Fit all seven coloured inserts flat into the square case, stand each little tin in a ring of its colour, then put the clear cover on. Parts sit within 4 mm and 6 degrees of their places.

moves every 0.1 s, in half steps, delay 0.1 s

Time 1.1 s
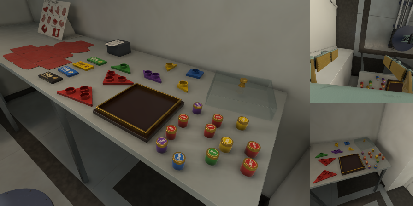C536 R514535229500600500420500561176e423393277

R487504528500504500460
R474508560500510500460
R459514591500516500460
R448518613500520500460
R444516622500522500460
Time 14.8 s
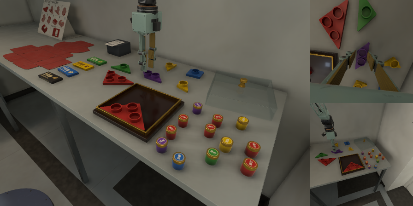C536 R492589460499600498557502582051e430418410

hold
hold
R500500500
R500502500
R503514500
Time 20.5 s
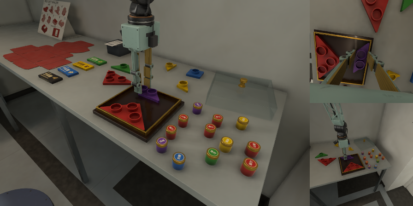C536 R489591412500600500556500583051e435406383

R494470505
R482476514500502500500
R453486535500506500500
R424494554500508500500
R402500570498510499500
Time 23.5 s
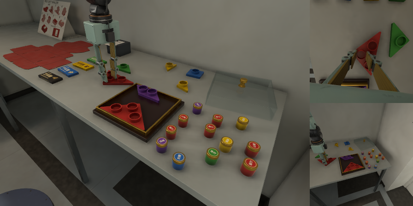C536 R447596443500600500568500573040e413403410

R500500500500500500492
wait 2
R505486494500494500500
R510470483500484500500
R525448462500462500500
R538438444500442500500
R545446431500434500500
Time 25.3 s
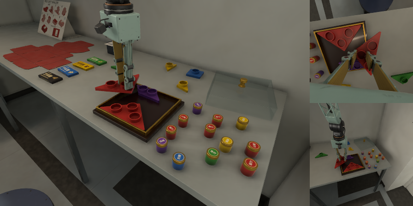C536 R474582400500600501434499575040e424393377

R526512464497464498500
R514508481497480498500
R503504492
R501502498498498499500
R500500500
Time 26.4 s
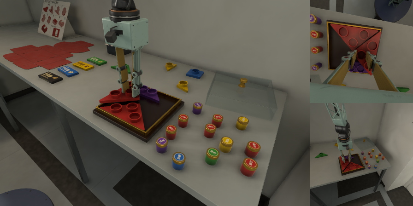C536 R479586393500600500418500557040e430396372

R498520499
R500516500
R500512500
R500508500
R500504500
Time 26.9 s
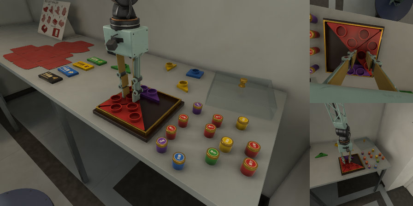C536 R479591393500600500418500557040e433399374

hold
hold
R500502500500498500511
hold
hold
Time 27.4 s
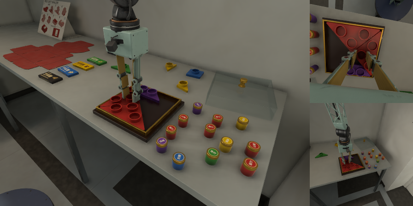C536 R479591393500600500418500557040e433399374

hold
hold
hold
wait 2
R500486500
R500472500
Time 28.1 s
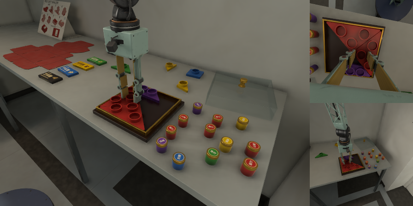C536 R479591393500600500418500557051e433400374

R498468503
R496476512
R491488540499502502500
R484496570
R475502603
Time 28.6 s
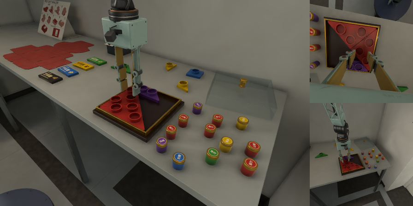C536 R477585401500600500418500557051e428396377

R469500621500502500500
R467498631
R467502631
R468502633503502500500
R468502633
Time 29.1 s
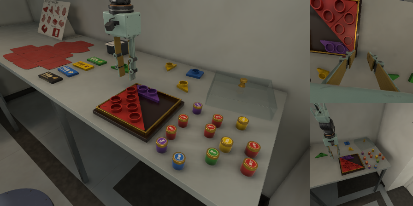C536 R470585431500600498419501558051e421399394

R467500631504502501500
R467500631
R468502630
R469504628504502501500
R474514612
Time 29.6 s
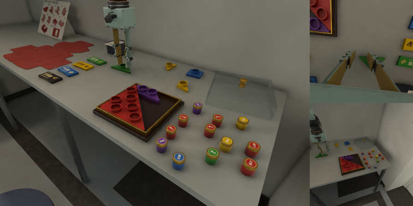C536 R462585465501600498420502560051e413406414

R478524588
R487522555
R493514530
R499506509
hold
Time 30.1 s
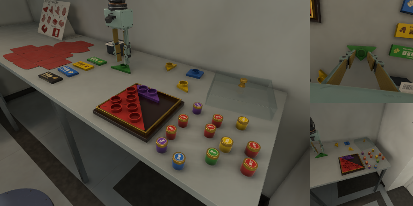C536 R457589482500600498420501560051e409413426

hold
hold
hold
R501514498
R502528497
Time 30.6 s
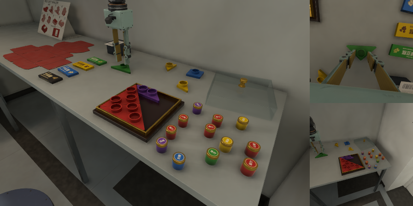C536 R457590482500600500420500560051e409413426

R501532498
R501524498
R500510500
hold
hold
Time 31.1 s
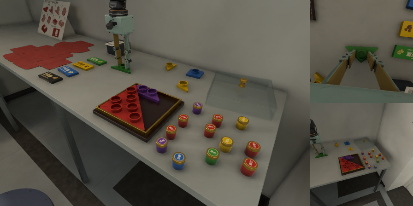C536 R458596482500600500420500560051e412417428

R500500500500500500486
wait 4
R500500500500500500495
hold
hold
R500488500
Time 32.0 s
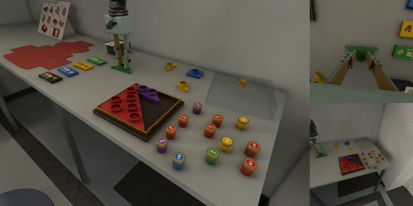C536 R458596482500600500420500560042e412417428

R502472497
R509448484500504500500
R522436466500510500500
R542444434502518501500
R561464408500524503500
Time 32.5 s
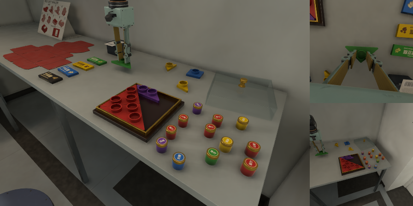C536 R461585477501600500423501564042e410410422

R571486391499528502500
R574494388497530500500
R574500388496530499500
R573500385496530499500
R575500386496530499500
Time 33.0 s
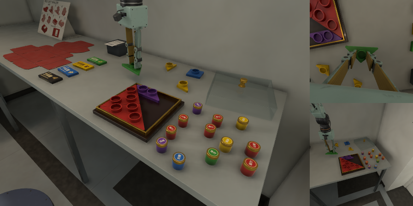C536 R481582445499600501445499583042e423404400

R575500386497530498500
R574500388497530498500
R574500388497530498500
R574500388497530498500
R574502388497530498500
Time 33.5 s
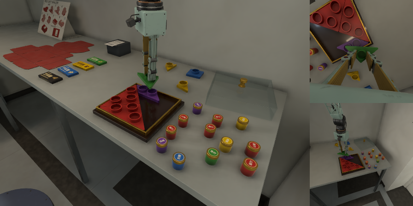C536 R498581419499600501467499594042e433404385

R571500391497528498500
R564502401497526498500
R549506425497520498500
R532510452497514498500
R516510477
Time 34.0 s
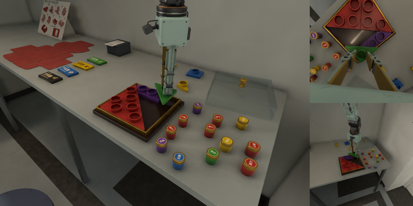C536 R514582394499600502489498599042e442406369

R505508494
R500504500
hold
hold
hold
R500510503
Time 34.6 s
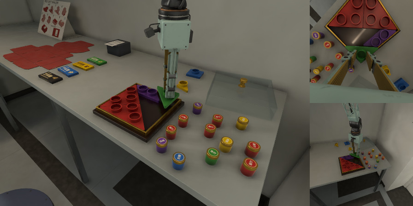C536 R515584392500600500491500600042e444408368

R500520503
R500526500
R500524500
R500520500
R500516500
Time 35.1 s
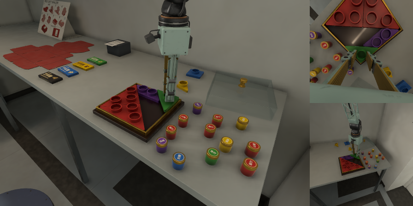C536 R515589392500600500491500600042e446411369

R498510499
R500508500
hold
hold
hold
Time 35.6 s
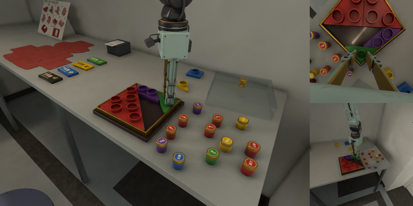C536 R515591392500600500491500600042e447412369

R500500500500502500510
hold
R500500500500500500500
hold
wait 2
R500486500
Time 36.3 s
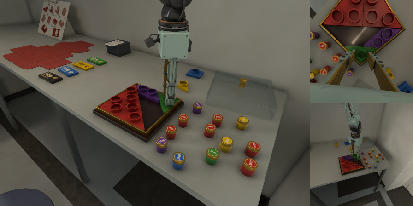C536 R515591392500600500491500600052e447412369

R500474500
R500468500
R502476504500502500500
R511488523499508502500
R522496545499518502500
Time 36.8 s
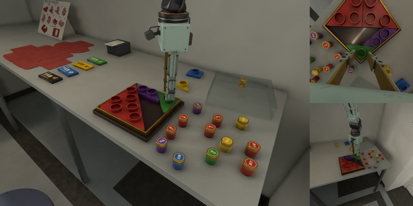C536 R515585393501600500492500600052e445409368

R537502579499532502500
R550502605500542500500
R557502620501546498500
R556506617501546498500
R549514602502540497500
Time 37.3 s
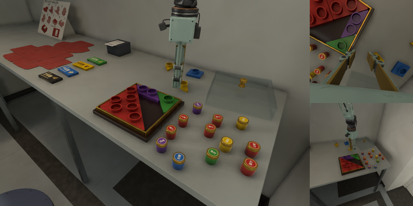C536 R527585417499600499525501597052e448419381

R542524585502532497500
R527524554504520495500
R513516527505510496500
R504506508505504496500
hold
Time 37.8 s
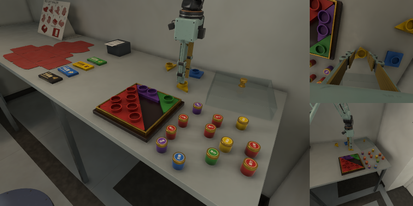C536 R535590433499600499546501589052e453432391

hold
hold
R501516498
R502528497
R504532498
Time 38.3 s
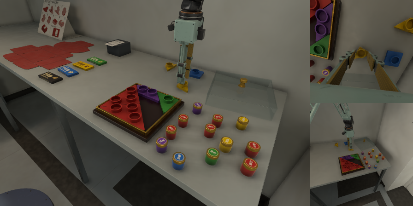C536 R535591432500600500546500589052e453432391

R501522498
R500512500
hold
hold
hold
R500500500500500500485
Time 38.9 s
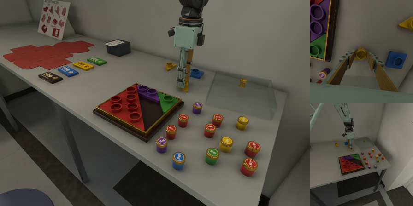C536 R535595432500600500546500589052e455435392

hold
hold
hold
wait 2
R497488498500498500500
R490472490500492500500
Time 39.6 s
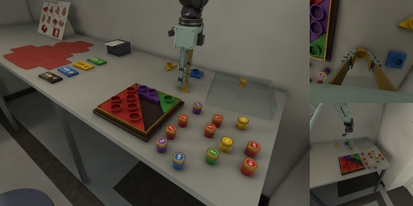C536 R535595432500600500546500589040e455435392

R466448468500476500500
R443434446500458500500
R418440426499442502500
R406462415498432503500
R400486410496428505500
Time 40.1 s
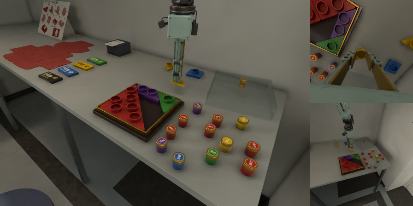C536 R524583422502600501518498598040e445417384

R401494409495428506500
R406500412495432506500
R413502420495438506500
R433506439495452504500
R455510460495468504500
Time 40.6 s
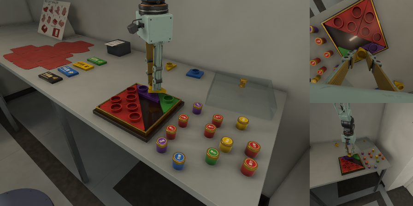C536 R499581400502600502457499590040e435400372

R477512481496482505500
R492510494
hold
hold
hold
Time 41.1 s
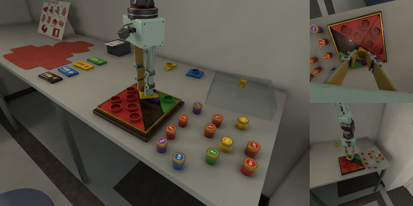C536 R493583394500600500443500582040e434399370

hold
R500512500
R501522498
R501526498
R500522500
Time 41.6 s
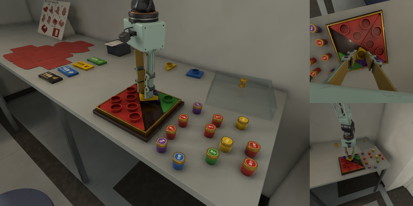C536 R493587394500600500443500582040e436400371

R500518500
R500518500
R500512500
R500508500
hold
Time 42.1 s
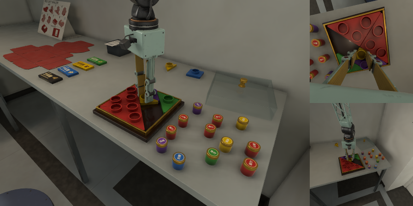C536 R493591394500600500443500582040e438404372

hold
R500502500500500500511
hold
hold
hold
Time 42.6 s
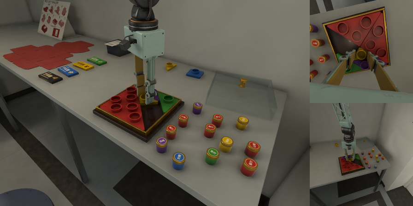C536 R493591394500600500443500582052e439404372

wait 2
R500486500
R500474500
R500468500
R502476501
R507488507
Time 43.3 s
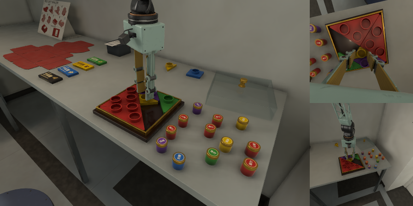C536 R493586394500600500443500582052e436401371

R516496522
R541502549
R562500575
R578502593
R585502601500502500500
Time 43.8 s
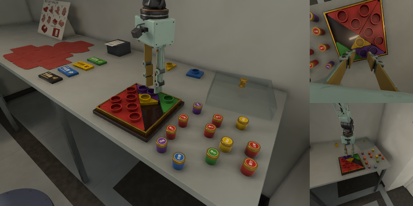C536 R503585406499600500444500583052e438405376

R587502605
R590502604
R590502604504502495500
R588502603
R587502605
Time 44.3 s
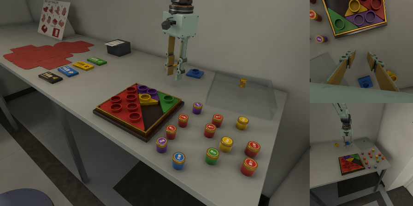C536 R526585433498600498445500583052e447422390

R588502603
R586504599
R581506596504502495500
R572516584
R562526572
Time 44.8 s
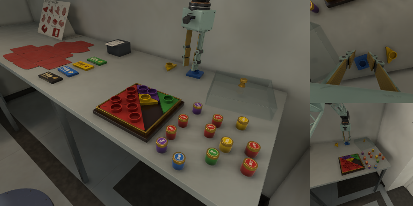C536 R548585458498600498446500584052e456449404

R543528550
R524520528
R513508509
hold
R503502500
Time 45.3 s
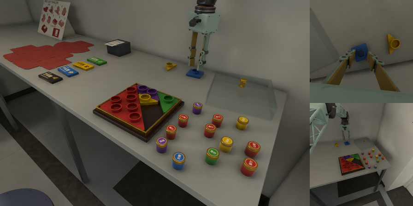C536 R555589467499600499446500584052e461468410

hold
hold
R500512500
R503526500
R503532500
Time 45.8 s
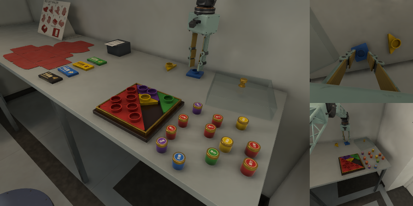C536 R555591467500600500446500584052e461467409

R503526500
R500512500
R500506500
hold
hold
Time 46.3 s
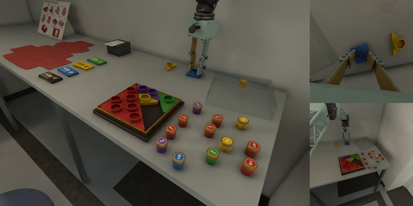C536 R556596467500600500446500584052e462470410

R500500500500500500485
hold
hold
hold
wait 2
R494486491500498500500
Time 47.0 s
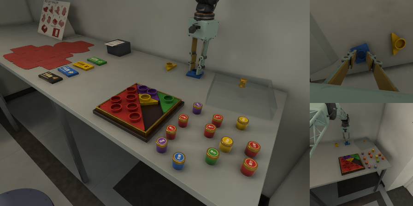C536 R556596467500600500446500584041e461470410

R485472477501496498500
R470452453501490498500
R456442431500484500500
R444444413499480502500
R435456399496478505500
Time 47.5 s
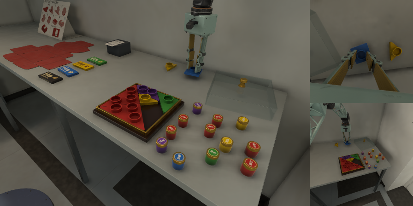C536 R549586456503600501438501579041e455444401

R430476388496476505500
R426488385495474506500
R427496383495474506500
R428500384495474506500
R428500384496476505500
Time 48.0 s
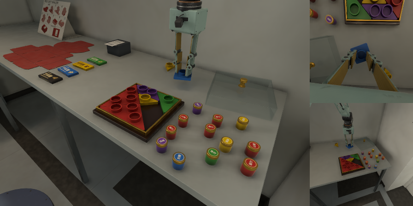C536 R532582430503600502424501564041e448422388

R427500386496476505500
R427500383495474504500
R428502384495474504500
R430500388496476505500
R433500395495476506500
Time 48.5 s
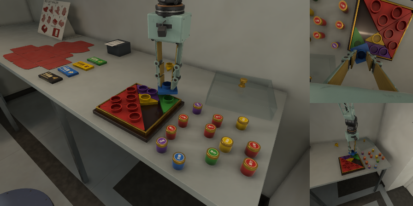C536 R512582400503600502411502545041e440406372

R444504413495480506500
R461510437495486504500
R480512463495492504500
R492510484
R500508497
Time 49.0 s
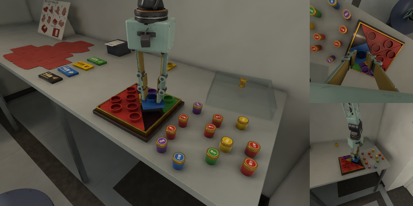C536 R499583379501600501405501531041e438399361

R502504501
hold
hold
hold
R500510500
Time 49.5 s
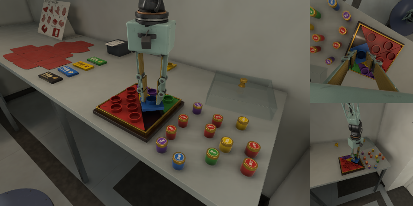C536 R499584379500600500405500531041e438400361

R500520500500498500500
R503526500
R500522500
R500520500
R500516500501500498500
